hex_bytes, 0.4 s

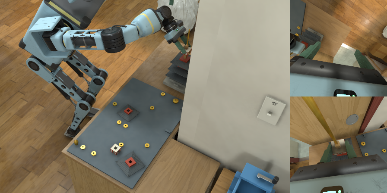R 230 1149 1327, 60 68 -41, -56 0 -83, 39. L 172 1013 1580, 0 100 0, 29 0 96, 110. Base. Camera 2143, 2 75 66, 100 -2 0

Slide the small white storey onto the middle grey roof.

6C480192D800800800B97800800800800800800000800800800
